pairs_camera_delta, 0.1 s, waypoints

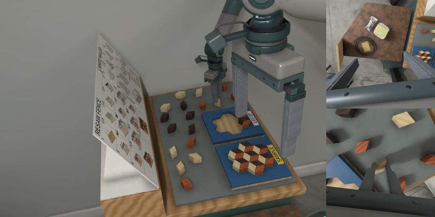R 259 -50 1640, 13 82 56, 60 -51 61, 26. L 184 36 633, 13 82 56, -39 -47 79, 128. Base. Camera 955, -13 -82 -56

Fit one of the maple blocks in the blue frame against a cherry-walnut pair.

R: position x=-1 y=-8 z=-6 rotation rx=-0.3 ry=-0.6 rz=-0.5 grip=-12 | L: position x=+0 y=+0 z=+0 | base forward=+0 left=-1 turn_left=+0.0
